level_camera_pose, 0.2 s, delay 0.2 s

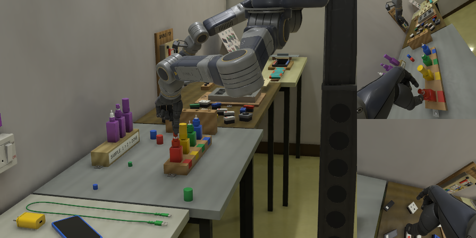R -19 405 2116, 0 100 0, -69 0 72, 47, tips 15 4 124, 15 89 125, 6 43 74, -10 40 66, -22 39 60. L -28 437 1520, 1 100 0, 15 0 -99, 10, tips 15 -28 125, 15 -65 125, 6 -43 73, -10 -40 65, -21 -39 60. Base. Camera 576, -1 26 97, 100 4 0
R495601779500600500431500572047t500500500i500500500m500500500r500500500l500500500 L493609630501600500515500401010t500500500i500500500m500500500r500500500l500500500 B500500500

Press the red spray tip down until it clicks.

R495601779499600500431500572047t500501500 L493607630501600500514500401011i499500500m500499501r500499501
